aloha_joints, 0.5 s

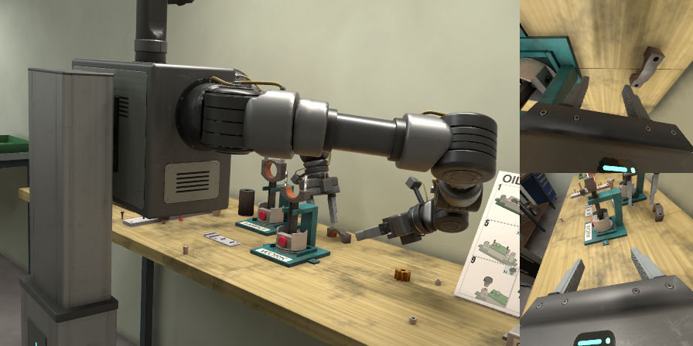R joints 88 50 -117 89 -15 48 -125, 538 -204 980, -9 89 -45, 99 10 0, 84. L joints 96 6 -125 58 -44 34 57, 653 64 930, -3 -34 -94, 99 -14 2, 61. Torso joints 772. Base. Camera -503 -1024 1343, 63 76 -18, 77 -63 6
[1.679, 0.097, -2.187, 1.018, -0.767, 0.593, 1.000, 0.55, 1.545, 0.866, -2.040, 1.547, -0.260, 0.839, -2.178, 0.77, 0.772, 0.000, 0.000, 0.000]

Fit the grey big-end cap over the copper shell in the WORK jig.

[1.721, 0.078, -2.236, 1.066, -0.733, 0.511, 0.751, 0.96, 1.541, 0.865, -2.041, 1.544, -0.258, 0.840, -2.180, 0.77, 0.774, 0.000, 0.000, 0.000]
